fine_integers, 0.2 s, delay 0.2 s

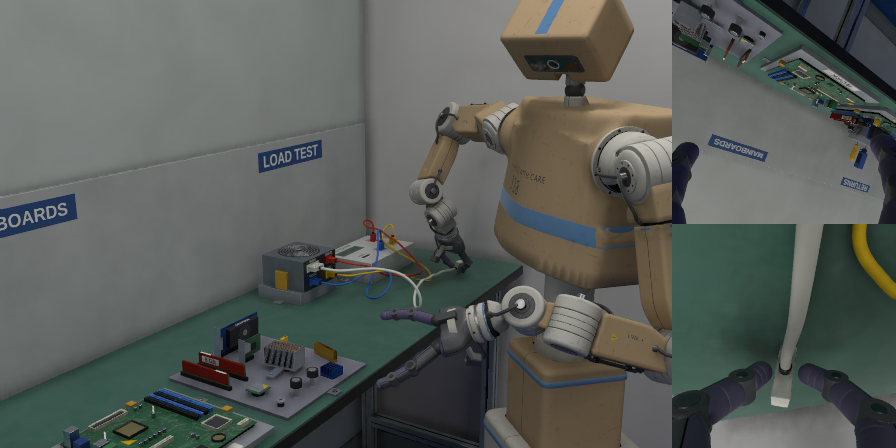R 5 -641 27, -38 -44 -81, 60 -78 15, 19, tips 0 -17 146, 0 18 146. L 441 215 188, 83 -43 -35, 27 87 -42, 126, tips 0 75 146, 0 -74 147. Base. Camera 725 1308 689, -18 -95 -25, -98 19 -2
536,-64092,2652,25904,8146,-7362,1903,0,-1716,14600,0,1847,14624,44066,21506,18809,121,19827,-6191,12610,0,7454,14603,0,-7402,14656,0,0,0

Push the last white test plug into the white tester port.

553,-64054,2598,25906,8149,-7343,0,0,-904,14600,0,1217,14625,44057,21517,18807,114,19822,-6201,12610,0,7453,14603,0,-7406,14655,0,3,0
